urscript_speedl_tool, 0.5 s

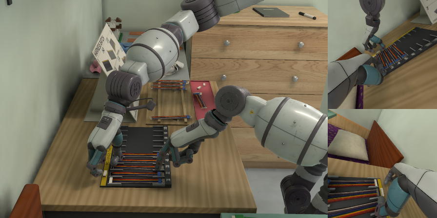R -150 679 1021, 0 100 -3, -53 -3 -85, 26, tips 24 26 133, 25 91 135, 9 54 93. L 79 657 1001, 2 100 -1, 100 -2 3, 0, tips 44 -96 117, 40 -136 150, 7 -50 81. Base. Camera 697, 1 42 91, 100 -3 0

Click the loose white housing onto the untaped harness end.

speedl(in_tool([0.013, -0.010, 0.000, 0.01, -0.03, 1.08]), a=5) # right
rq_move(198) # right
set_thumb([0.000, 0.000, 0.000]) # right
set_index([0.000, 0.000, 0.000]) # right
set_middle([0.000, 0.000, 0.000]) # right
speedl(in_tool([0.000, -0.001, 0.003, 0.00, 0.00, 0.00]), a=5) # left
rq_move(255) # left
set_thumb([0.000, 0.000, 0.000]) # left
set_index([0.000, 0.000, 0.000]) # left
set_middle([0.000, 0.000, 0.000]) # left
set_base([0.000, 0.000, 0.000])
